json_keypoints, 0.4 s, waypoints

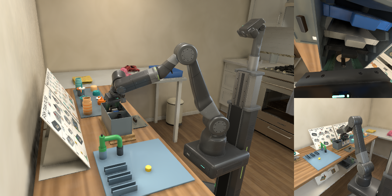R 552 -357 89, 9 -39 -92, 97 23 0, 48. Base. Camera 908 745 573, -45 -83 -34, -88 47 3
{"arm": {"points": [540.6, -310.1, 198.7, 518.5, -364.8, 88.8, 585.0, -349.3, 88.9]}, "base": [0.0, 0.0, 0.000]}

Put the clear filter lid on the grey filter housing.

{"arm": {"points": [531.3, -307.6, 248.1, 509.3, -362.3, 138.2, 575.7, -346.6, 138.3]}, "base": [-0.1, 0.0, 0.000]}
